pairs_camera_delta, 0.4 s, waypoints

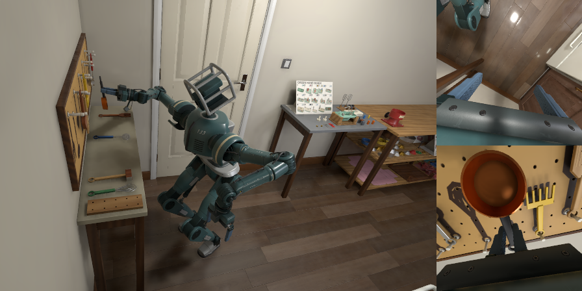R -621 -300 1416, -88 -11 -46, 34 55 -76, 15. L -2 355 1124, -15 83 54, 64 50 -58, 110. Base. Camera 961, 15 -83 -54

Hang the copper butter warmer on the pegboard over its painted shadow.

R: position x=-32 y=-5 z=-3 rotation rx=-1.8 ry=-2.6 rz=+4.4 grip=-15 | L: position x=+0 y=+0 z=+0 | base forward=+0 left=+0 turn_left=+0.0
